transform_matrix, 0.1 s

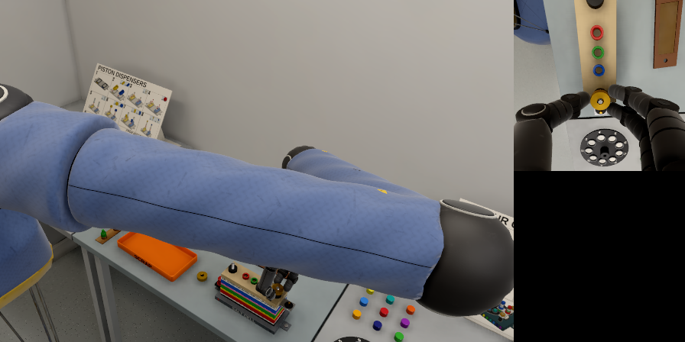R 521 -462 127, 1 0 -100, 99 -12 1, 25, tips 0 -25 176, 15 22 177, -15 22 178. Base. Camera -131 -750 948, 72 41 -56, 54 -84 7
matrix: 0.123 0.992 0.014 0.521 0.992 -0.123 0.001 -0.462 0.002 0.014 -1.000 0.127; gripper: 0.025; thumb: 0.000 -0.025 0.176; index: 0.015 0.022 0.177; middle: -0.015 0.022 0.178
base: 0.000 0.000 0.000

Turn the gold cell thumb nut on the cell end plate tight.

matrix: -0.292 0.956 0.012 0.521 0.957 0.292 0.007 -0.463 0.003 0.013 -1.000 0.127; thumb: 0.000 -0.026 0.176; middle: -0.015 0.022 0.177
